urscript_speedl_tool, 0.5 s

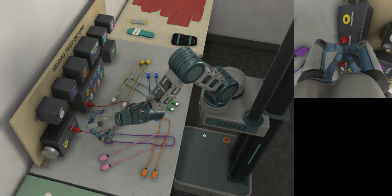R -234 1014 703, -81 56 18, -24 -59 77, 15, tips 0 -20 152, 13 0 150, 0 13 150, -14 0 150. Base. Camera 1932, 1 76 65, 100 -1 0

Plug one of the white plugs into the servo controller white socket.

speedl(in_tool([-0.164, 0.133, -0.040, 0.79, 0.38, -0.67]), a=5)
rq_move(186)
set_thumb([0.000, 0.000, 0.000])
set_index([0.000, 0.000, 0.000])
set_middle([0.000, 0.000, 0.000])
set_ring([0.000, 0.000, 0.000])
set_base([0.000, 0.000, -0.002])
